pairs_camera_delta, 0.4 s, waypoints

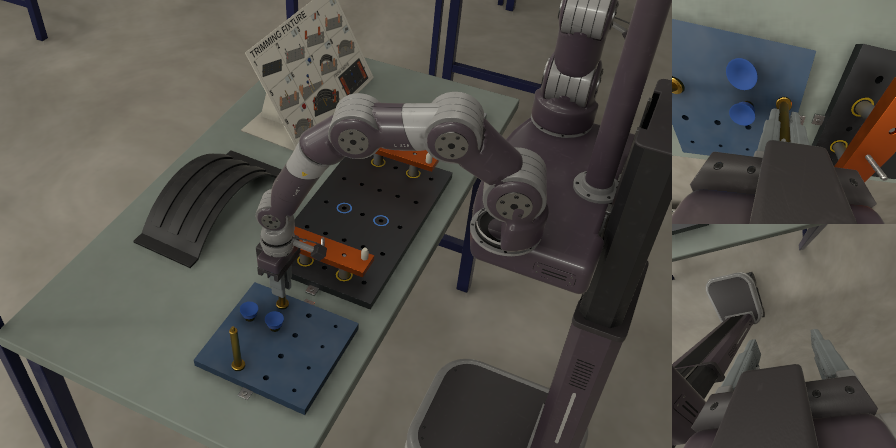R 584 -362 1845, 0 72 70, 46 -62 63, 74. L -116 134 1651, 1 72 69, 45 -62 64, 16. Base. Camera 1320, 0 -72 -69

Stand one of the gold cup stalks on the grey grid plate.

R: position x=+0 y=+0 z=+0 | L: position x=+1 y=-47 z=-43 rotation rx=+0.1 ry=+0.1 rz=+0.0 grip=-16 | base forward=+0 left=+0 turn_left=+0.0
